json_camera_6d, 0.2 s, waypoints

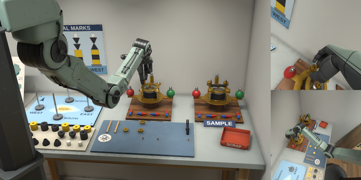R 42 -59 1690, 6 89 46, 15 -46 87, 36, tips 19 29 149, 31 83 150, 8 83 150, -13 48 80. Base. Camera 878, -6 -89 -46
{"arm": {"position": [0.042, -0.059, 1.690], "rotation": [-0.987, -0.014, 0.158, 0.147, -0.464, 0.874], "gripper": 0.036, "thumb": [0.019, 0.029, 0.149], "index": [0.031, 0.083, 0.150], "middle": [0.008, 0.083, 0.150], "ring": [-0.013, 0.048, 0.080]}, "base": [0.000, 0.000, 0.000]}

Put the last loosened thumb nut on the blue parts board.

{"arm": {"position": [0.042, -0.059, 1.691], "rotation": [-0.987, -0.014, 0.159, 0.147, -0.464, 0.873], "gripper": 0.025, "thumb": [0.019, 0.035, 0.149], "index": [0.031, 0.078, 0.150], "middle": [0.008, 0.077, 0.150], "ring": [-0.013, 0.048, 0.079]}, "base": [0.000, 0.000, 0.000]}
